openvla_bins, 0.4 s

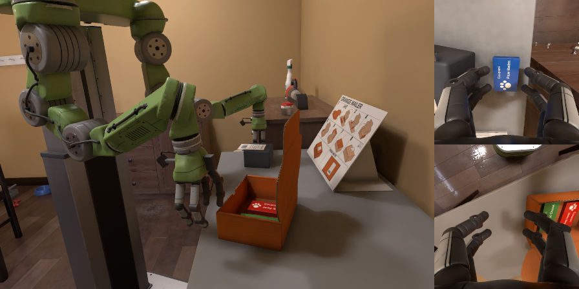R -27 147 632, 21 92 33, 43 -39 82, 60, tips 19 -38 147, 18 38 146, -18 38 146, -18 -38 147. L 206 12 1370, 7 96 28, 16 -28 94, 58, tips 18 37 147, 18 -37 147, -18 -36 146, -18 36 147. Base. Camera 1255, -7 -96 -29

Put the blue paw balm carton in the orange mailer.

128 128 128 128 128 128 121 128 128 128 128 128 128 128 128 128 128 128 128 129 140 132 128 128 128 128 128 128 128 128 128 128 128 128 128 128 128 128 128 128 128
